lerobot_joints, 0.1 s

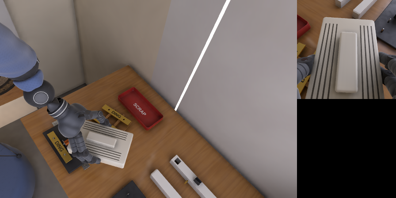R joints 135 7 -143 133 -60 -16 -38, 683 -175 95, 54 -32 -78, -51 -86 0, 113, tips 0 -68 177, 15 68 178, -15 68 178. Torso joints 460. Base. Camera 655 -484 784, 29 52 -80, 94 -29 15
{"j1.pos": 135.0, "j2.pos": 7.2, "j3.pos": -142.9, "j4.pos": 133.4, "j5.pos": -60.4, "j6.pos": -16.5, "j7.pos": -38.5, "grip.pos": 74, "thumb_x.pos": 0.0, "thumb_y.pos": -67.6, "thumb_z.pos": 177.0, "index_x.pos": 15.2, "index_y.pos": 68.0, "index_z.pos": 178.1, "middle_x.pos": -15.2, "middle_y.pos": 68.1, "middle_z.pos": 178.1, "t1.pos": 459.7, "forward.pos": 0.0, "left.pos": 0.0, "turn_left.pos": 0.0}

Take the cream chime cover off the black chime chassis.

{"j1.pos": 134.8, "j2.pos": 13.2, "j3.pos": -146.0, "j4.pos": 132.7, "j5.pos": -54.7, "j6.pos": -23.6, "j7.pos": -54.3, "grip.pos": 64, "thumb_x.pos": 0.0, "thumb_y.pos": -26.4, "thumb_z.pos": 173.2, "index_x.pos": 15.2, "index_y.pos": 32.9, "index_z.pos": 177.1, "middle_x.pos": -15.2, "middle_y.pos": 32.9, "middle_z.pos": 177.1, "t1.pos": 459.2, "forward.pos": 0.0, "left.pos": 0.0, "turn_left.pos": 0.0}
